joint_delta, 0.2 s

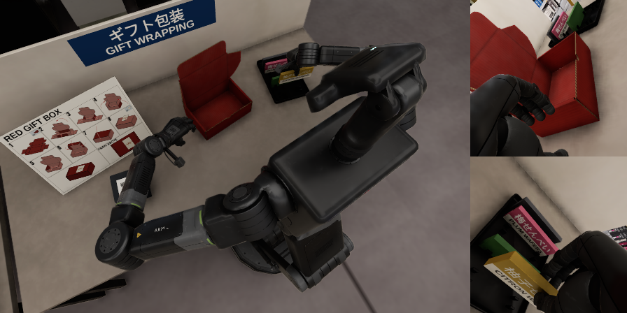R joints 46 60 -60 121 30 -93 64, 415 -330 939, -13 -25 -96, 95 -30 -5, 8, tips 15 33 124, 21 56 126, 3 56 125, -13 55 121, -28 52 109. L joints 44 63 -66 104 108 -33 -58, 427 192 905, 18 -24 -95, -33 90 -29, 45, tips 15 -17 124, 21 -77 125, 4 -77 125, -13 -78 122, -27 -79 109. Torso joints 368. Base. Camera -60 317 1818, 31 -23 -92, -57 -82 1

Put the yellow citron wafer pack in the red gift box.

R503493496502498510480492t500510497i500493497m500498499r500499499l500500500 L500500500500500500500501t500500500i500499500m500500500r500500500l500500500 B500500500
